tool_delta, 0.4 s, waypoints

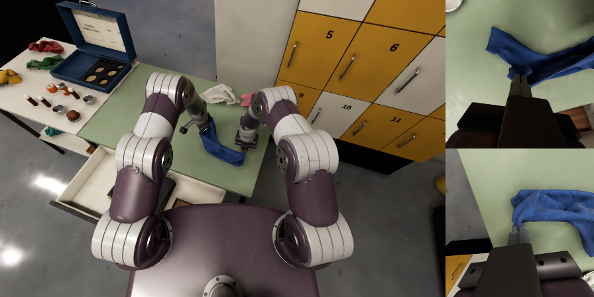R 105 840 472, 0 100 1, -97 0 26, 3. L -92 789 557, 3 97 23, 49 18 -85, 3. Base. Head 0 60. Camera 1025, 0 87 50, 100 0 0

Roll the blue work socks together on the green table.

R500500500500500500497 L506478536508504515501 B500500500
